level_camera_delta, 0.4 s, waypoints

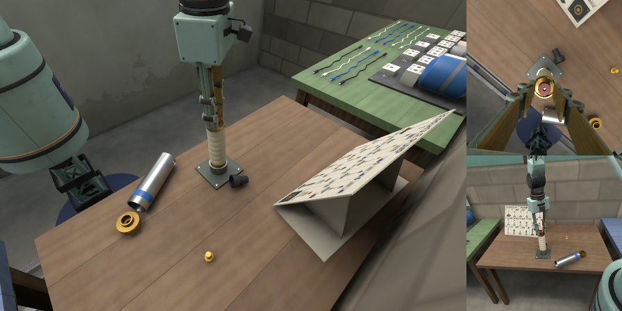R -51 353 462, 0 100 0, -23 0 -97, 39. Camera 584, 0 74 67, 100 0 0

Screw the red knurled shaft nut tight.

R500500500500424500500
